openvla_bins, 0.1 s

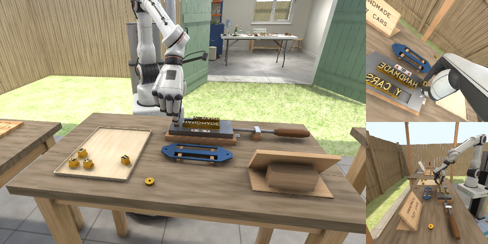R -24 -15 784, 1 84 54, -15 54 -83, 6, tips 21 47 176, 22 85 178, 9 64 89, -14 61 80, -31 60 72. Base. Camera 1294, -1 -88 -47

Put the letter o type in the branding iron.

128 128 129 128 128 128 0 128 128 128 128 128 128 128 128 128 128 128 128 128 128 128 128 128 128
